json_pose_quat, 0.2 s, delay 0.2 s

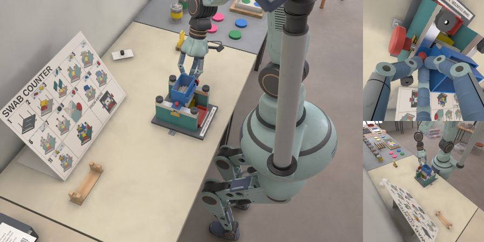R 271 -5 143, 1 31 -95, 0 95 31, 5, tips 0 -10 147, 9 5 146, -9 5 146. Base. Camera -44 876 1013, 23 -60 -77, -92 -39 2
{"arm": {"position": [0.271, -0.005, 0.143], "rotation": [0.003, 0.003, 0.987, 0.159], "gripper": 0.005, "thumb": [0.000, -0.010, 0.147], "index": [0.009, 0.005, 0.146], "middle": [-0.009, 0.005, 0.146]}, "base": [0.000, 0.000, 0.000]}

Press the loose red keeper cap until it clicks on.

{"arm": {"position": [0.271, -0.004, 0.141], "gripper": 0.000, "thumb": [0.000, 0.000, 0.143], "index": [-0.003, -0.002, 0.141], "middle": [0.003, -0.002, 0.141]}}
